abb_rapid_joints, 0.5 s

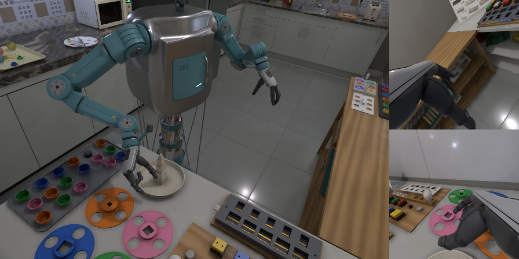R joints -35 52 -1 127 -19 -55 142, 367 -409 955, 69 25 -68, 34 -94 0, 43, tips 15 7 125, 16 86 125, 6 44 75. L joints 3 44 -3 144 32 -96 36, 360 283 1053, 0 0 -100, -100 0 0, 96, tips 15 12 123, 21 -106 124, 4 -106 125. Torso joints 422. Base. Camera 842 -706 1632, -54 58 -61, 69 72 8
T_ROB_R: MoveAbsJ [-35.1,52.2,-0.8,126.9,-18.9,-54.8,142.0], vmax, fine, tool0;
T_ROB_R: g_MoveTo 42.8;
T_ROB_R: Set_thumb [15.4,6.9,124.5];
T_ROB_R: Set_index [15.5,85.8,125.3];
T_ROB_R: Set_middle [6.1,43.6,74.8];
T_ROB_L: MoveAbsJ [3.3,44.0,-2.8,143.8,32.0,-95.6,35.8], vmax, fine, tool0;
T_ROB_L: g_MoveTo 96.0;
T_ROB_L: Set_thumb [15.1,12.0,123.1];
T_ROB_L: Set_index [21.2,-105.7,124.2];
T_ROB_L: Set_middle [4.1,-106.2,125.3];
Set_torso [421.6];
Set_base [0.0,0.0,0.0];

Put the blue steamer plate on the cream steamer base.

T_ROB_R: MoveAbsJ [-44.5,54.2,14.6,107.0,-14.8,-29.1,144.6], vmax, fine, tool0;
T_ROB_R: g_MoveTo 42.5;
T_ROB_R: Set_thumb [15.4,7.3,123.8];
T_ROB_R: Set_index [15.6,86.0,125.3];
T_ROB_R: Set_middle [6.1,42.8,74.3];
T_ROB_L: MoveAbsJ [3.4,44.0,-2.9,143.8,31.9,-95.5,35.8], vmax, fine, tool0;
Set_base [0.1,0.0,0.0];
